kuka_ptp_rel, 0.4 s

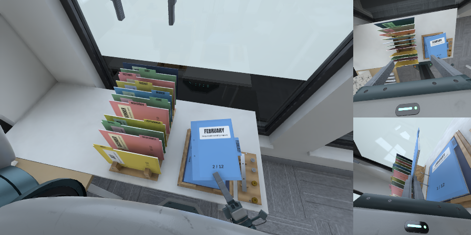R joints -40 10 -5 108 136 -37 121, 329 -123 129, 82 57 5, 17 -15 -97, 4. L joints 132 35 -104 98 125 -97 61, 538 183 657, 0 0 -100, 0 -100 0, 128. Torso joints 871. Base. Head 12 54. Camera 124 15 818, 57 12 -81, 20 -98 0

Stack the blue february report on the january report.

R: PTP_REL {A1 -1.29, A2 -7.87, A3 -0.73, A4 -3.67, A5 2.56, A6 2.68, A7 0.11}
R: GRIP(0.1)
L: PTP_REL {A1 -0.02, A2 -0.04, A3 -0.01, A4 -0.05, A5 0.00, A6 0.00, A7 -0.02}
